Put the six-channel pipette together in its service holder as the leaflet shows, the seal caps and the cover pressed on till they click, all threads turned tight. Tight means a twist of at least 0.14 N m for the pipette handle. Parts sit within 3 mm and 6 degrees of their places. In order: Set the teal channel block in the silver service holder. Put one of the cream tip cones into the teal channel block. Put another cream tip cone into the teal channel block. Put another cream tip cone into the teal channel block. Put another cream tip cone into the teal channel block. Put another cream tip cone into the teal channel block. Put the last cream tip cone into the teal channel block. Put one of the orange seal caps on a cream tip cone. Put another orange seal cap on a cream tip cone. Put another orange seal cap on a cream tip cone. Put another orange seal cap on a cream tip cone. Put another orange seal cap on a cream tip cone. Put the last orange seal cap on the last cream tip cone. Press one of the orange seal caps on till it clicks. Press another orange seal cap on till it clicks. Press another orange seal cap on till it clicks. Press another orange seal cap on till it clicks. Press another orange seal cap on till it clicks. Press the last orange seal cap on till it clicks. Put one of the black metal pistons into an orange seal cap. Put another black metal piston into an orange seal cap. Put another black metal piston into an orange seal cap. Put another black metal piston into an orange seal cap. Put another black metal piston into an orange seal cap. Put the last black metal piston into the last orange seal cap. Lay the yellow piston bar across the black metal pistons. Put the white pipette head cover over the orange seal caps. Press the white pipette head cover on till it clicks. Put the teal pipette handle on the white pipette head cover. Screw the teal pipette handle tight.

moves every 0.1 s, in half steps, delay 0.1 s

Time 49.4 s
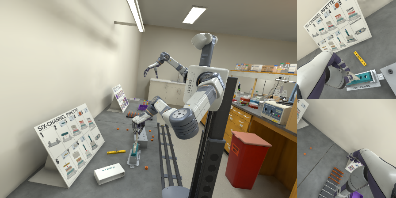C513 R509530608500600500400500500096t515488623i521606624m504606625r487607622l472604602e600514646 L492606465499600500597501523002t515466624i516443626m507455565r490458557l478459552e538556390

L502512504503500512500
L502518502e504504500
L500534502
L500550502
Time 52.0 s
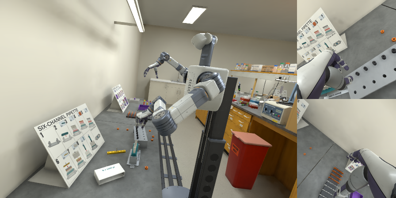C513 R509530608500600500400500500096t515488623i521606624m504606625r487607622l472604602e600514646 L497611503497600501600503507009t515470624i515436625m507456571r490460565l479461559e523569421

L513500607500512498500m499500502e480508600
L513500607500512498500m500500502e482500600
L512500605500512498500e488498597
L511508593500510496500
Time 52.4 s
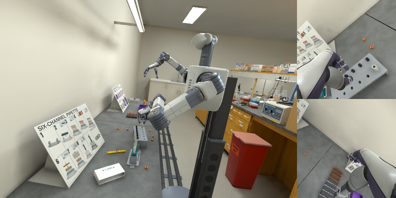C513 R509530608500600500400500500096t515488623i521606624m504606625r487607622l472604602e599514646 L499611525498600501600502499009t515470624i515436625m506457573r490460566l478461559e519571441

L510522569500508498500
L505530542500506500500
L501526516
L500518502
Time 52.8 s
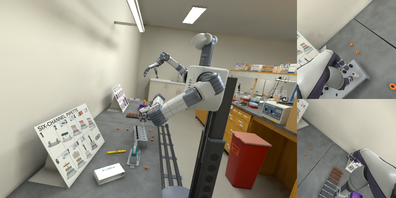C513 R509530608500600500400500500096t515488623i521606624m504606625r487607622l472604602e599514646 L501615540500600500600500493009t515470624i515436625m507457574r490460566l478461559e520572455

hold
hold
hold
L500516500
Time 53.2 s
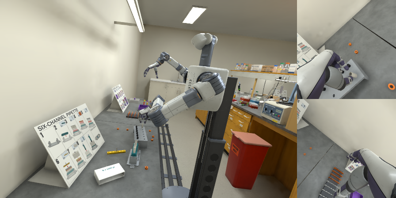C513 R509530608500600500400500500096t515488623i521606624m504606625r487607622l472604602e599514646 L501617541500600500600500492009t515470624i515436625m507457574r490460566l478461559e520573455

L498530500t500496500i500504500
L498528500
L500514500t500496500i500504500
Lt500496500i500504500
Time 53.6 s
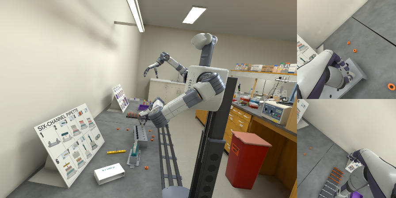C513 R509530608500600500400500500096t515488623i521606624m504606625r487607622l472604602e599514646 L501622541500600500600500492004t515467624i515439625m507457574r490460566l478461559e522574455

Lt500496500i500504500
Lt501500500i500501500
Lt501496498i501504498m500500499r500500499l501499499
Lt501493498i501507498m500500497r500500497l501500497
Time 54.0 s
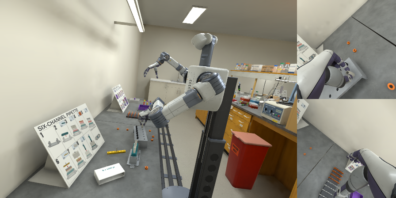C513 R509530608500600500400500500096t515488623i521606624m504606625r487607622l472604602e599514646 L501622541500600500600500492002t515466625i516441626m507457574r490460566l478461559e522575455

Lt500493498i501506498l501500497
Lm500500497r500500497
L500490500i501506498m500500497r500500497l500500498
L500470500m500500497r500500497l500500498e488486503
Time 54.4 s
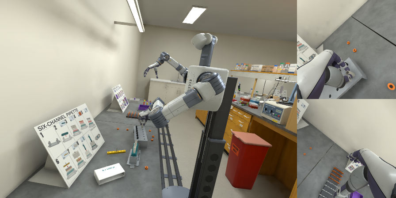C513 R509530608500600500400500500096t515488623i521606624m504606625r487607622l472604602e599514646 L501622541500600500600500492001t515465624i516442625m507456570r490460563l479461556e522575455

L500448500e482478503
L500432500m500500497r500499497l501499498e482476505
L497432488500498498500e484478497
L495442466500494498500e484482479
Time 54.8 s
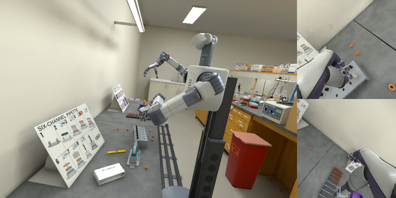C513 R509530608500600500400500500096t515488623i521606624m504606625r487607622l472604602e599514646 L501611541500600501600500492001t515465624i516442625m507456567r490460559l479460553e519571455

L491460437500492500500m500499498r500499499l500499499e490488451
L489474407500488500500e498494422
L487484387500486500500e504496403
L486488381500486500500e510494397
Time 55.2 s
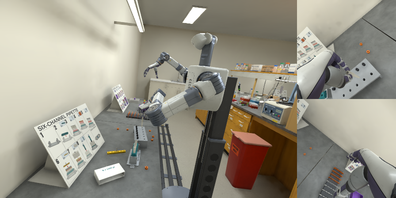C513 R509530608500600500400500500096t515488623i521606624m504606625r487607622l472604602e600514646 L499603526500600501600500499001t515465624i516442625m507455565r490459558l479459552e517569446

L485490383498486500500e516490396
L485490383498486498500e522486396
L485490383498484498500e528482395
L487488383500486500500e536478397
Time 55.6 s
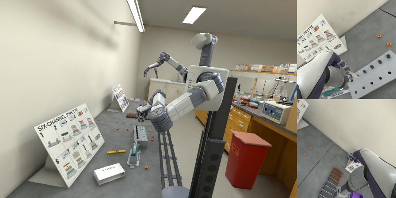C513 R509530608500600500400500500096t515488623i521606624m504606625r487607622l472604602e600514646 L496601502500600500600500509001t515465624i516442625m507455565r490459558l479459552e520567424

L487488385500486500500e542472396
L487490383500486500500e548468398
L488504397498486500500e549472414
L490522423498490500500e545484436
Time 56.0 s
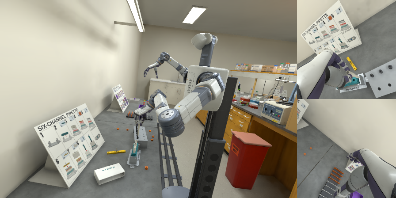C513 R509530608500600500400500500096t515488623i521606624m504606625r487607622l472604602e600514646 L494599479500600501598500519001t515465624i516442625m507455565r490459558l479459552e529562403

L492534452500494500500e535494461
L496536480
L500528496
hold
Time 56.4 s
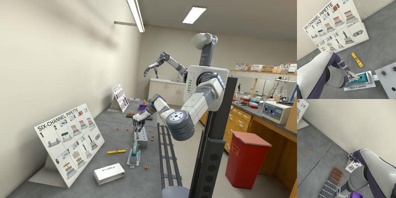C513 R509530608500600500400500500096t515488623i521606624m504606625r487607622l472604602e600514646 L493605470500600501597500523001t515465624i516442625m507455565r490459558l479459552e536560394

L500504502
hold
hold
L502504502500500502500
L502506506500500504500
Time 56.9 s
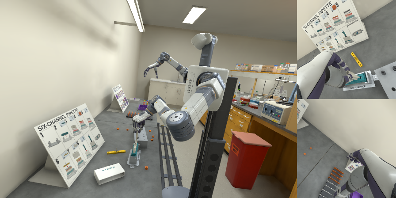C513 R509530608500600500400500500096t515488623i521606624m504606625r487607622l472604602e600514646 L493606470500600500597500523001t515465624i516442625m507455565r490459558l479459552e537560394

L502510506500500504500
L500516502
L500534500
L500550500
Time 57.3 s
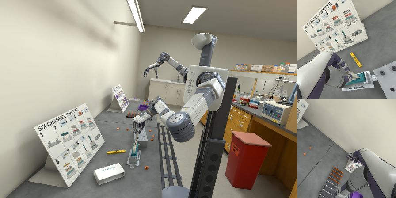C513 R509530608500600500400500500096t515488623i521606624m504606625r487607622l472604602e600514646 L493608471498600501597502523001t515465624i516442625m507455565r490459558l479459552e537562395

L502558500
L500554500e508514503
L500536500
hold
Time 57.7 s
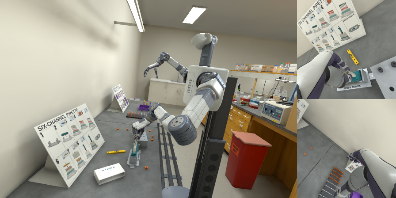C513 R509530608500600500400500500096t515488623i521606624m504606625r487607622l472604602e599514646 L493619471498600501597502523001t515465624i516442625m507455565r490459558l479459552e540565395

hold
hold
Lt500497499i500503499
L500492500t501500500i500501500
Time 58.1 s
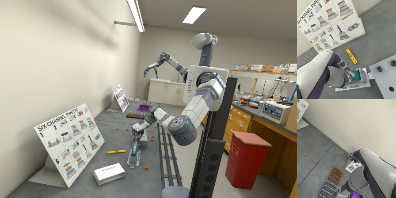C513 R509530608500600500400500500096t515488623i521606624m504606625r487607622l472604602e599514646 L493621471498600501597502523001t515465624i516442625m507455565r490459558l479459552e540566396

L500466500t500502500i500498500
L502438496t500501500i500499500
L507436483500502500500t500502500i500497500
L517452467500504500500t500504500i500496500m500500501
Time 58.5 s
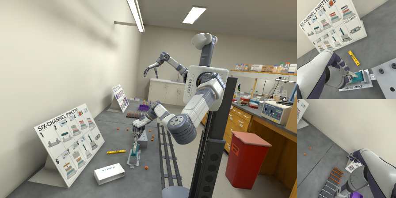C513 R509530608500600500400500500096t515488623i521606624m504606625r487607622l472604602e599514646 L493613470498600501597502523004t515467624i516440625m507455565r490459558l479459552e539564395

L529480439500508500500t500506500i500494500m500501505r500500503l500502502e543454438
L541504416498512498500i499496500m500500504r500500504l501503503
L548520404498514498500i499497500m499499504r500501503l500501505
L549528406500514498500m499499503r500500502l500500504
